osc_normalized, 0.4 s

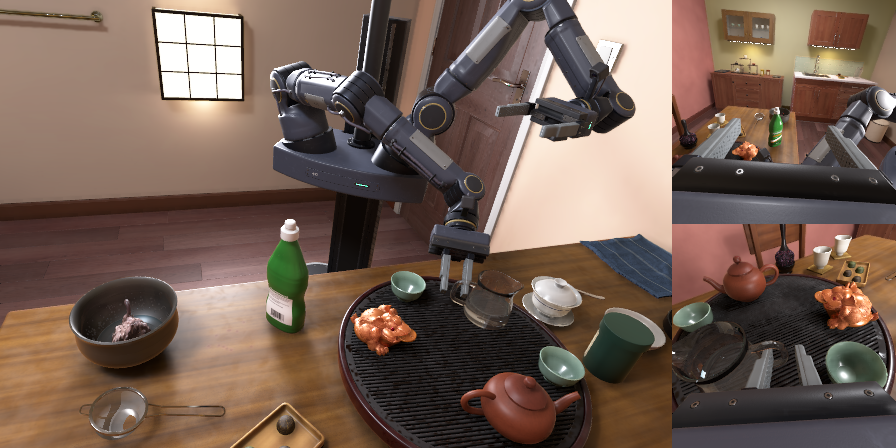R 532 334 96, 85 8 -52, 9 -100 0, 28. L 354 383 387, 61 -79 -7, -79 -61 -1, 110. Camera 1202 247 585, -83 -20 -51, -29 95 10

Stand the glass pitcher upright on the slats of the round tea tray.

[-0.286, -0.028, 0.209, 0.000, 0.000, 0.000, -0.24, 0.000, 0.000, 0.000, 0.000, 0.000, 0.000, -1.00]
